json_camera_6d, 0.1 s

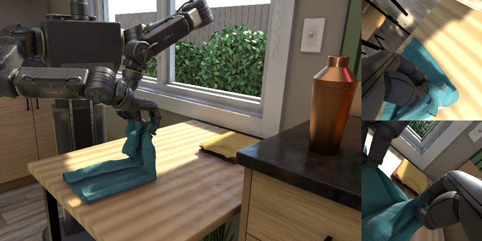R -92 19 837, 22 86 45, 76 -44 48, 0, tips 16 41 100, 18 51 106, 4 47 105, -11 42 102, -23 42 92. L -169 -19 928, 25 84 48, 74 -48 47, 0, tips 16 -42 101, 20 -49 106, 6 -46 105, -11 -40 102, -23 -41 92. Base. Camera 421, 2 -96 -28
{"right": {"position": [-0.092, 0.019, 0.837], "rotation": [-0.613, -0.237, 0.753, 0.758, -0.444, 0.477], "gripper": 0.000, "thumb": [0.016, 0.041, 0.100], "index": [0.018, 0.051, 0.106], "middle": [0.004, 0.047, 0.105], "ring": [-0.011, 0.042, 0.102], "little": [-0.023, 0.042, 0.092]}, "left": {"position": [-0.169, -0.019, 0.928], "rotation": [-0.624, -0.241, 0.743, 0.742, -0.481, 0.467], "gripper": 0.000, "thumb": [0.016, -0.042, 0.101], "index": [0.020, -0.049, 0.106], "middle": [0.006, -0.046, 0.105], "ring": [-0.011, -0.040, 0.102], "little": [-0.023, -0.041, 0.092]}, "base": [0.000, 0.000, 0.000]}

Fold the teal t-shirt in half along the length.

{"right": {"position": [-0.088, 0.018, 0.839], "rotation": [-0.623, -0.232, 0.747, 0.749, -0.452, 0.485], "gripper": 0.000, "thumb": [0.018, 0.065, 0.085], "index": [0.016, 0.026, 0.094], "middle": [0.004, 0.037, 0.100], "ring": [-0.010, 0.042, 0.102], "little": [-0.023, 0.042, 0.092]}, "left": {"position": [-0.165, -0.019, 0.931], "rotation": [-0.633, -0.239, 0.736, 0.735, -0.486, 0.474], "gripper": 0.000, "thumb": [0.018, -0.068, 0.084], "index": [0.016, -0.025, 0.095], "middle": [0.004, -0.034, 0.099], "ring": [-0.010, -0.040, 0.102], "little": [-0.023, -0.042, 0.092]}, "base": [0.000, 0.000, -0.006]}
